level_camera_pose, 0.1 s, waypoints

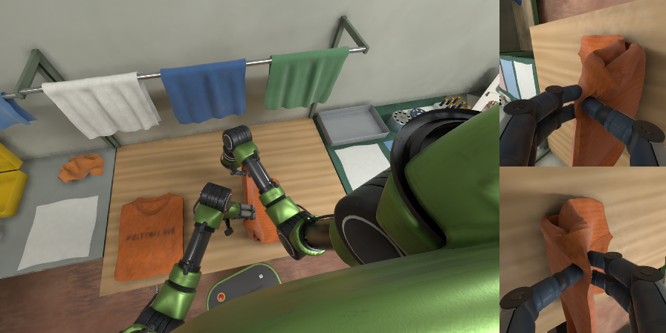R -13 803 430, 41 91 2, 91 -41 6, 1, tips 0 -7 142, 12 11 146, -12 11 146. L -3 803 253, 65 76 8, -76 65 -2, 0, tips 0 7 142, 12 -9 145, -12 -10 145. Base. Head -25 60. Camera 1813, 0 87 50, 100 0 0
R497701358541591502591459506001t500500500i500500500m500500500 L499701313565576508424565498000t500500500i500500500m500500500 B500500500 E500500

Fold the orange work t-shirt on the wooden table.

R488710357538592503592461505000t500516492i500484493m500484492 L491709312563577508423564497000t500485492i500514494m500514493 B501501500 E501500
